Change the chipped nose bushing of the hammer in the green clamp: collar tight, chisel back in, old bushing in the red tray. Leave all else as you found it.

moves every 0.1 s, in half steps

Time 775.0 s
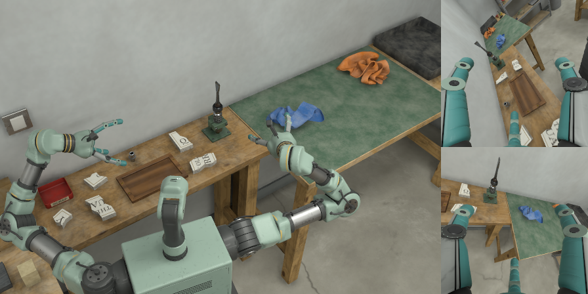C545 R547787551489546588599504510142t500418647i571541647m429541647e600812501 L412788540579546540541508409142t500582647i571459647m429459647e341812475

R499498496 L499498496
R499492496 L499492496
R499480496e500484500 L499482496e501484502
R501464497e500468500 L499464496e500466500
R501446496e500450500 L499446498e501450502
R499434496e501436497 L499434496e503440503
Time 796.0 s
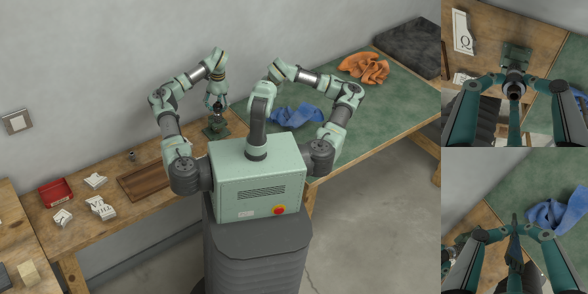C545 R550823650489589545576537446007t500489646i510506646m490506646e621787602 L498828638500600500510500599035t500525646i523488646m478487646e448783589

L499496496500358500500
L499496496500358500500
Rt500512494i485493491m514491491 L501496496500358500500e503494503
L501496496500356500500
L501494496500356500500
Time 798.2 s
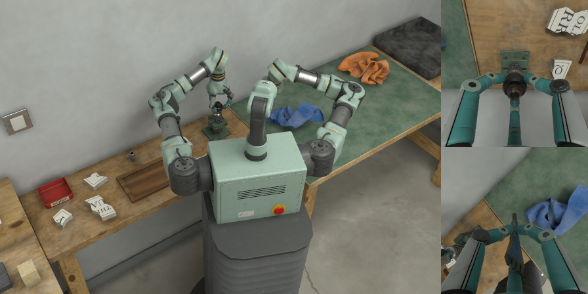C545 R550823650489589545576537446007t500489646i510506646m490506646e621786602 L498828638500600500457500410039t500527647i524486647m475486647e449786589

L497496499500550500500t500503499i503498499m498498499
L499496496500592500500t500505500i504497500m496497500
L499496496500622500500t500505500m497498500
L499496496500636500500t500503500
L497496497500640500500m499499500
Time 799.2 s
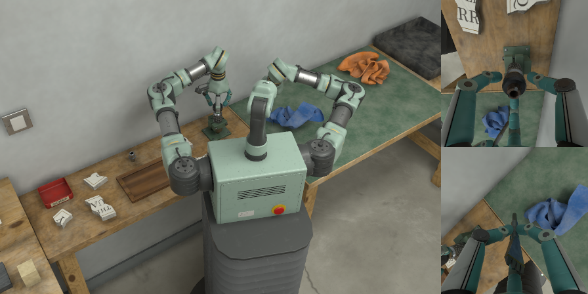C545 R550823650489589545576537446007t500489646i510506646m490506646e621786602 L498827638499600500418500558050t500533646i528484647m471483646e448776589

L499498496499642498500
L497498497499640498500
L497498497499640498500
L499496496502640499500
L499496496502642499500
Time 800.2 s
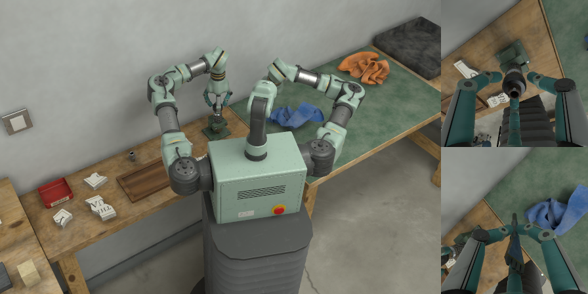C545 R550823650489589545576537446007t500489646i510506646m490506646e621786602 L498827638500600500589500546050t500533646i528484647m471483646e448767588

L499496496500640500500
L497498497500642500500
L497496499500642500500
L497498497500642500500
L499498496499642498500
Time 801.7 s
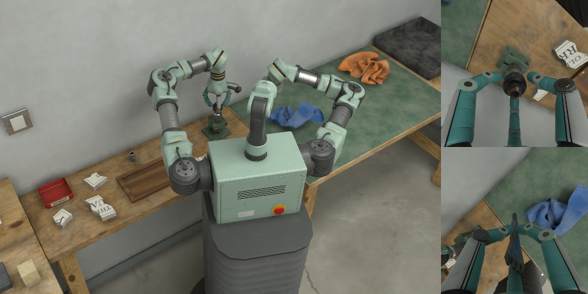C545 R550823650489589545576537446007t500489646i510506646m490506646e621786602 L498827638500600500509500400050t500533646i528484647m471483646e449760587

Rt500512493i485493491m514491491
Lt500496500i495502500m504502500
L499498496500498500500
L499498496502496499500t500496500i495503500m504502500
L499496496502494499500t500496500i496503500m504502500
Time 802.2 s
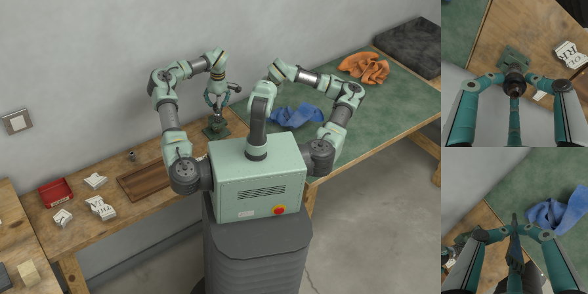C545 R550823650489589545576537446007t500489646i510506646m490506646e621786602 L498827638500600500510500401041t500529646i524486647m475485646e449760587

Lt500496500i496503500m504502500
L499496496500496500500t500496500i500501500m501501500e506512505
L499498498500472500500t500492497i489507495m510506496
L499498498500430500500t500484493i478513488m521513489
L499498498500392500500t500483492i476513487m522514488
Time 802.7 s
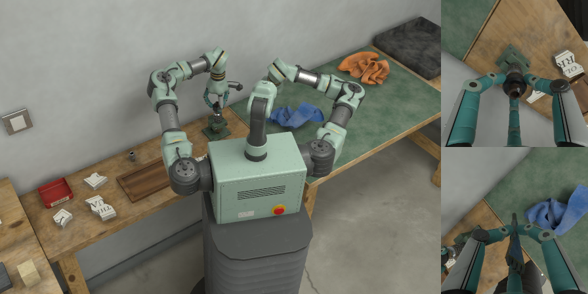C545 R550823650489589545576537446007t500489646i510506646m490506646e621786602 L498827638500600500533500406036t500526646i522488646m478486646e449762587

L499496496500370500500t500485493i478511489m519513490
L499496496500362500500
L499496496500358500500t500484493i478511489m521513489
L499496496500358500500t500482492i475513486m523515487
L499496496502358499500t500479491i473514484m526517485
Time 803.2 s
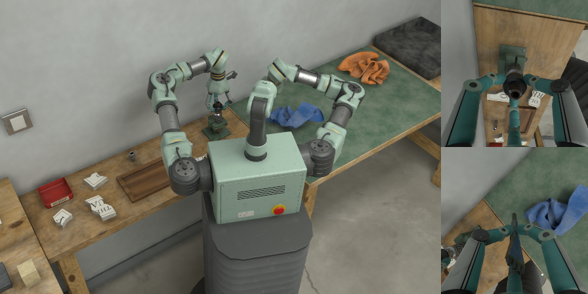C545 R550823650489589545576537446007t500489646i510506646m490506646e621786602 L498827638500600500597500477035t500526646i522488646m478486646e449763587

L499496496502358499500t500478490i471515483m527517484e500524506
L499496496500360500500m527517483
L499496496500360500500t500479490m527518483
L499496496500358500500
L499496496500358500500
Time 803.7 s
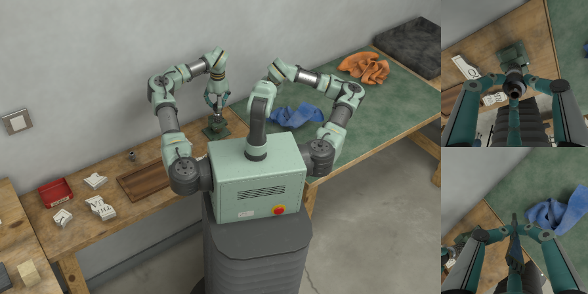C545 R550823650489589545576537446007t500489646i510506646m490506646e621786602 L498827638500600500571500571035t500525646i522488646m478486646e448767588

L499496496500358500500
L499496496500358500500
Rt500511494i486491491 L501496496500358500500
L501496496500360500500e504526505
L501496496500360500500
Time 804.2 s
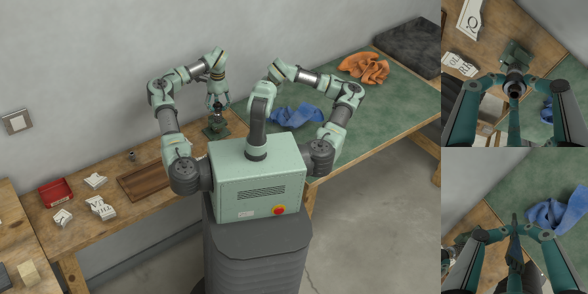C545 R550823650489589545576536446007t500489646i510506646m490506646e621786602 L498827638500600500476500597035t500525646i522488646m478486646e447771588

L501496497500360500500
L501496497500358500500
L501494497500358500500
L499496498500358500500
L499496498500358500500i470514483m526518484e508530504
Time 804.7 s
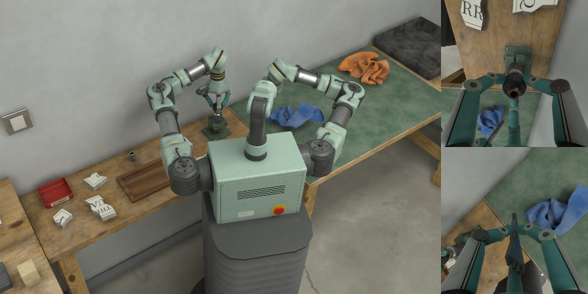C545 R550823650489589545576536446007t500489646i510506646m490506646e621786602 L498827638500600500405500530035t500525646i522488646m478486646e447775589

L499496498500360500500
L499496498500360500500
L499494498500360500500
L499496498501358502500
L499496498501358502500
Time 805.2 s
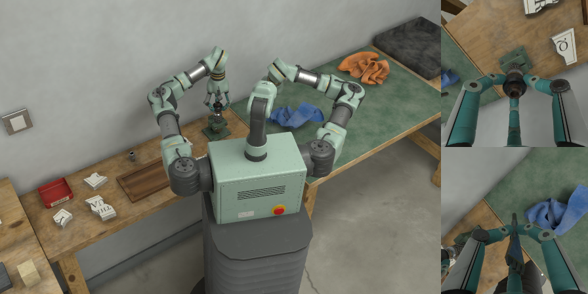C545 R550823650489589545576537446007t500489646i510506646m490506646e621786602 L498827638500600500424500435035t500526646i521488646m478487646e448781589

L497496499500382500500
L497496499500426500500
hold
Lt500481491i474512486m524517486
Lt500478489i471514483m527518483
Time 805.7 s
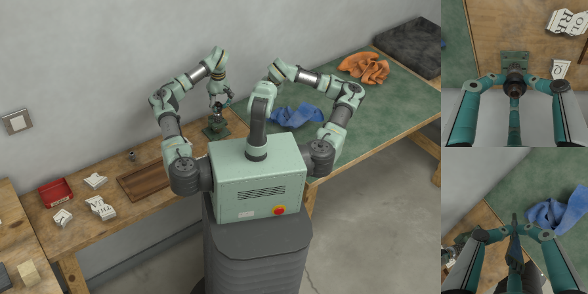C545 R550823650489589545576537446007t500489646i510506646m490506646e621786602 L498827638500600500458500409035t500526646i521488646m478487646e449784589

hold
Lt500483493i478510489m521514489
Lt500494498i492504497m507505497
L497496497502504499500t500501500i501500500m499500500
Lt500502500i502499500m498499500
L497496497500512500500t500503500i502498500m497499500e505504503
L499496496500550500500t500503500i502498500m497498500
L499498496500592500500
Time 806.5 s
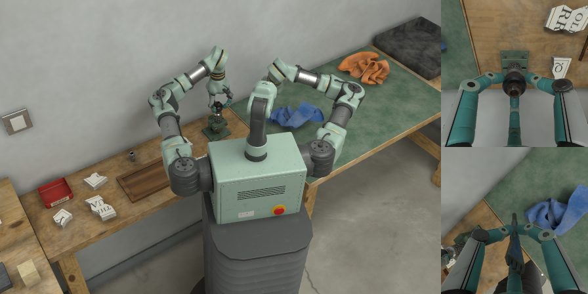C545 R550823650489589545576537446007t500489646i510506646m490506646e621786602 L498827638500600500454500411042t500529646i525486647m475486646e449784589

L499498496500624500500
L499496496500636500500t500501500i503499500m499499500
L499496496500640500500t500501500
L497496499500642500500t500501500m499500500
L497498497500642500500t500501500i501499500m499500500
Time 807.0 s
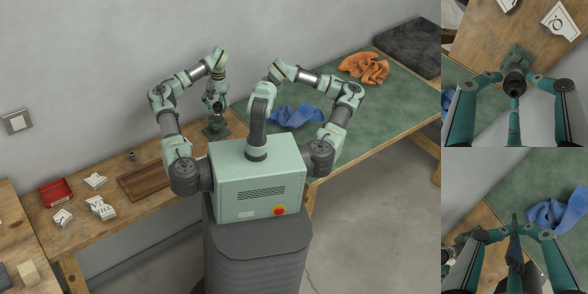C545 R550823650489589545576537446007t500489646i510506646m490506646e621786602 L498827638500600500400500490048t500532646i528484647m472484646e448778589

L497498497500642500500
L499498496500642500500e504484501
L499496496499642498500
L499498496499642498500
L499498496500642500500
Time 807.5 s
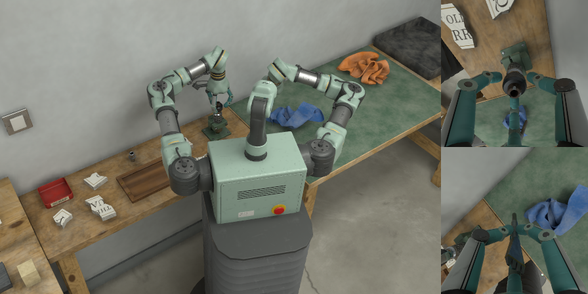C545 R550823650489589545576537446007t500489646i510506646m490506646e621786602 L498827638500600500440500580049t500533646i528483647m472484646e447773588

L499498496500642500500
L499496496502642499500
L499496496500642500500
L497496497500642500500
L497498497500642500500
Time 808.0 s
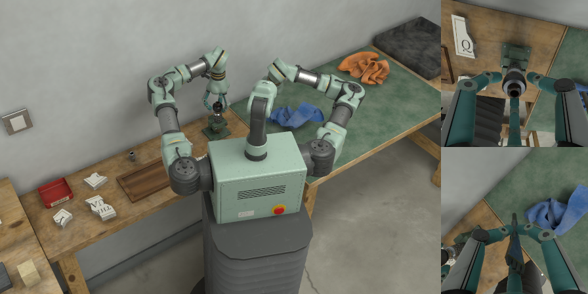C545 R550823650489589545576537446007t500489646i510506646m490506646e621786602 L498827638500600500528500596049t500533646i528483647m472484646e448768588

L499498498499642498500
L499496496499642498500e506494500
L499496496500642500500
L497496497502642499500
L497496497502642499500
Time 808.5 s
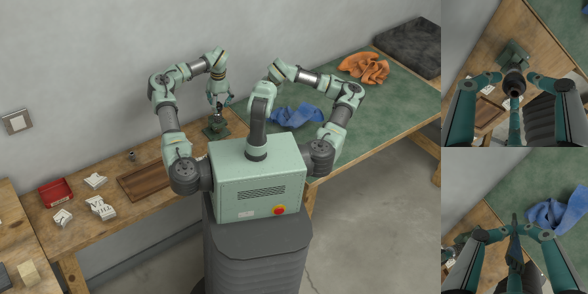C545 R550823650489589545576537446007t500489646i510506646m490506646e621786602 L498827638500600500599500515049t500533646i528483647m472484646e448765587

L499498496500642500500
L499498496500642500500
L499498498500642500500
L499496498500642500500
L497498497500642500500
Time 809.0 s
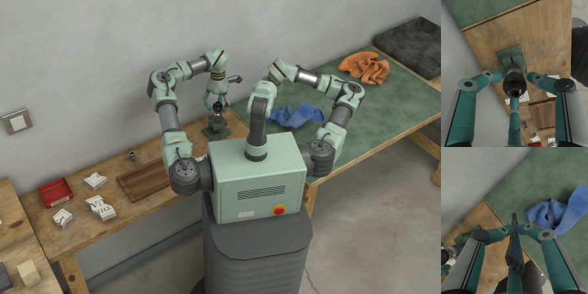C545 R550823650489589545576537446007t500489646i510506646m490506646e621786602 L498827638500600500571500430049t500533646i528483647m472484646e449762587

L499498496500634500500
L497498497500596500500
L499496496500552500500
hold
hold
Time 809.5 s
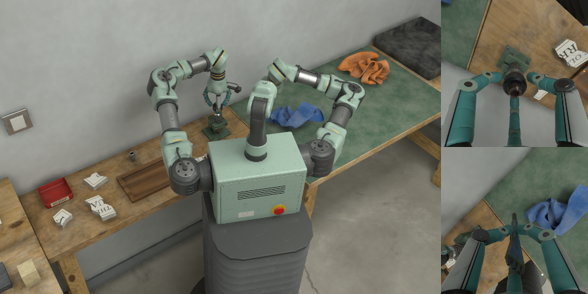C545 R550823650489589545576537446007t500489646i510506646m490506646e621786602 L498827638500600500506500400049t500533646i528483647m472484646e449760586

hold
hold
Ri485492491 Lt500496500i496503500m504502500
L499498496500498500500
L499498496500496500500t500496500i496503500
Lt500496500i495503500m504502500
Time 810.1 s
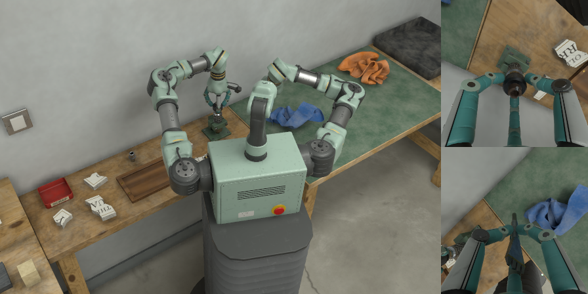C545 R550823650489589545576537446007t500489646i510506646m490506646e621786602 L498827638500600500507500400041t500528646i524486647m475486646e450760586

L497498497500496500500t500496500i495502500m504502500
L497498497500488500500t500500501i499501499m501500500
L497498497500450500500t500492497i488507494m511507495
L499498496500408500500t500483492i477513487m522513488e502518506
L499498496500376500500t500483492
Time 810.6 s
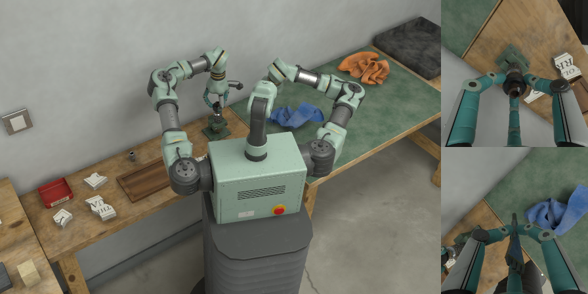C545 R550823650489589545576537446007t500489646i510506646m490506646e621786602 L498827638499600500539500408036t500526646i523488646m478486646e450761587

L499496496502364499500t500485494i478510490m519512491
L499496496502360499500t500484493i477511488m520513489
L499496496502358499500t500482491i474512486m523515487
L499496496500358500500t500480490i472514484m526516485
L499496496500358500500t500479490i471515483m527517484
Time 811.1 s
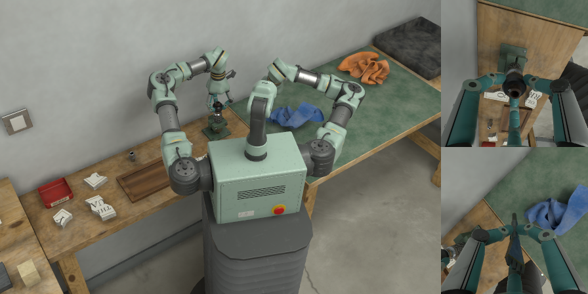C545 R550823650489589545576537446007t500489646i510506646m490506646e621786602 L498827638500600500599500485035t500525645i522488646m478486646e449763587

L497496497500358500500
L499496496500358500500
L499496496500358500500e501522504
L499496496502358499500
L499496496502358499500
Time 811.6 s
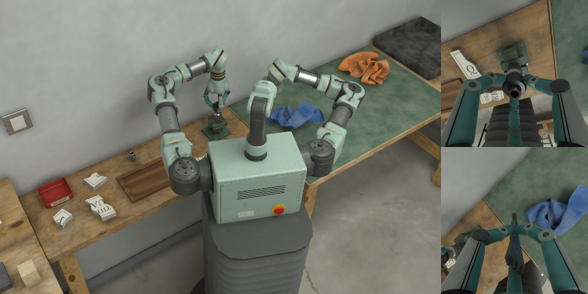C545 R550823650489589545576537446007t500489646i510506646m490506646e621786602 L498827638500600500572500570035t500525645i522488646m478486646e448767588

L499496496500358500500
L499496496500358500500
L499496496500358500500i470514483e504524505
L499496496500358500500
L499496496500358500500
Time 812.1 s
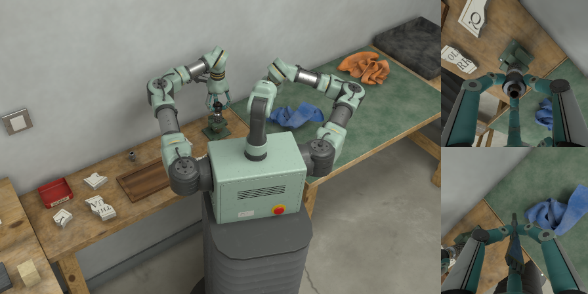C545 R550823650489589545576537446007t500489646i510506646m490506646e621786602 L498827638500600500478500597035t500525645i522488646m478487646e447771588

L499496496500358500500
L501496496500358500500
L501496496500358500500e508528506
L499496498500358500500
L499496498500358500500
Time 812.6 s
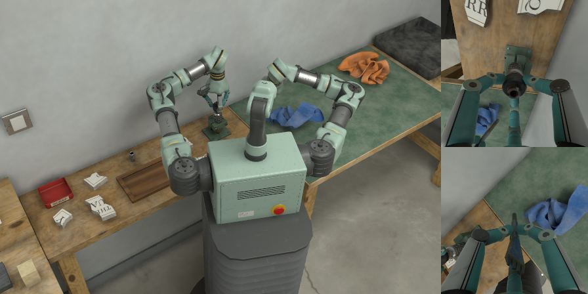C545 R550823650489589545576536446007t500489646i510506646m490506646e621786602 L498827638500600500402500521035t500525645i522488646m477487646e447776589

L499496498500358500500
L499496498501358502500
L499496498501358502500e514530506
L499496498500358500500
L499496498500366500500
